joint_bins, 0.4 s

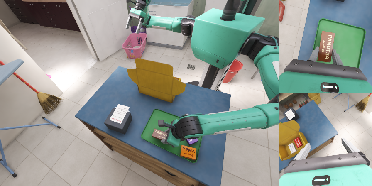R joints 71 76 -22 123 -94 106 39, 472 -431 1112, 61 0 -79, -1 -100 0, 110. L joints 90 34 -89 68 -77 69 -33, 777 188 849, 19 -38 -90, -90 -44 -1, 44. Torso joints 476. Base. Camera 969 343 1508, -33 -55 -77, -77 62 -12

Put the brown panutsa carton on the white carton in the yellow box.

128 128 128 128 128 128 128 255 153 165 120 199 117 128 206 94 128 128 128 128
